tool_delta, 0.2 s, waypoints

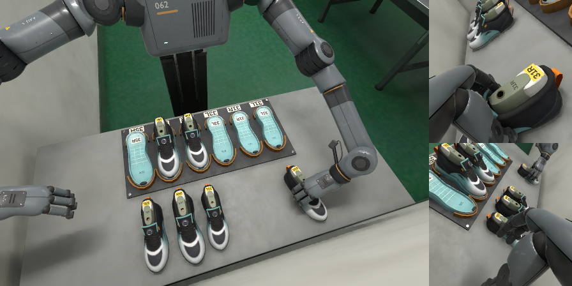R -409 562 130, -14 99 -3, 97 14 20, 73, tips 17 2 123, 28 91 125, 6 91 125, -17 91 121. L 331 759 231, 1 100 0, 90 -1 43, 48, tips 17 -15 124, 26 -78 125, 6 -80 125, -16 -80 121. Base. Camera 796, 1 87 49, 100 -1 0

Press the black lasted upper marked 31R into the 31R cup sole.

R500500500500500500499t500500500i500500500m500499500r500500500 L504499484500500501485t504459487i498525494m500515497r500506499 B500500500
